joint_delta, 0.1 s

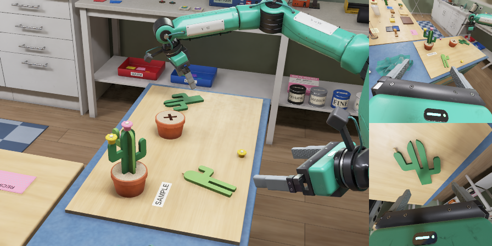R joints 103 37 -116 57 -77 105 -14, 678 -437 97, -36 -21 -91, 50 -87 0, 110. L joints -10 67 53 138 -78 72 4, 414 355 301, 71 -54 -45, -60 -80 1, 110. Torso joints 573. Base. Camera 517 1002 750, 10 -86 -50, -99 -13 3

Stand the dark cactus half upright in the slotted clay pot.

R498499500500500499500500 B500500500
